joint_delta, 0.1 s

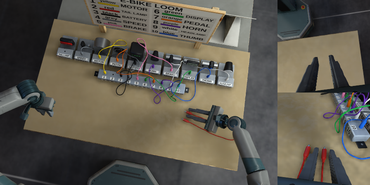R joints 42 56 -62 83 121 -53 99, 605 -280 837, 16 77 -62, 98 -20 0, 28. L joints 116 68 -123 120 102 -84 48, 447 399 1032, -18 0 -98, 0 100 0, 28. Torso joints 775. Base. Camera 340 -67 2308, 22 5 -98, 19 -98 -1

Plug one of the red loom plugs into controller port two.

R500499500498501499499473 L500500500499500500500500 B500500500
